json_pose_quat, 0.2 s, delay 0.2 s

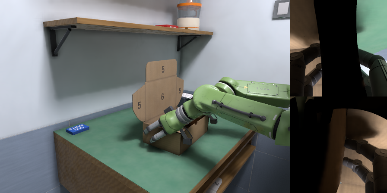R 582 -103 32, 73 -10 -67, -2 99 -17, 5, tips 18 -5 144, 18 16 142, -18 13 144, -18 -8 146. L 568 148 37, 74 13 -66, -7 99 13, 4, tips 18 6 144, 18 -15 143, -18 -11 144, -18 9 144. Base. Camera 135 671 366, 64 -72 -26, -75 -67 1
{"right": {"position": [0.582, -0.103, 0.032], "rotation": [0.397, -0.041, 0.914, -0.074], "gripper": 0.005, "thumb": [0.018, -0.005, 0.144], "index": [0.018, 0.016, 0.142], "middle": [-0.018, 0.013, 0.144], "ring": [-0.018, -0.008, 0.146]}, "left": {"position": [0.568, 0.148, 0.037], "rotation": [0.406, -0.004, 0.911, 0.072], "gripper": 0.004, "thumb": [0.018, 0.006, 0.144], "index": [0.018, -0.015, 0.143], "middle": [-0.018, -0.011, 0.144], "ring": [-0.018, 0.009, 0.144]}, "base": [0.000, 0.000, 0.000]}

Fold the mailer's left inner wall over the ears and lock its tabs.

{"right": {"position": [0.576, -0.104, 0.030], "rotation": [0.400, -0.040, 0.913, -0.073], "gripper": 0.000, "thumb": [0.018, 0.005, 0.139], "index": [0.018, 0.009, 0.140], "middle": [-0.018, -0.002, 0.137], "ring": [-0.018, 0.011, 0.135]}, "left": {"position": [0.562, 0.147, 0.034], "rotation": [0.407, -0.002, 0.911, 0.070], "gripper": 0.000, "thumb": [0.018, -0.004, 0.139], "index": [0.018, -0.006, 0.139], "middle": [-0.018, 0.005, 0.137], "ring": [-0.018, -0.008, 0.136]}}
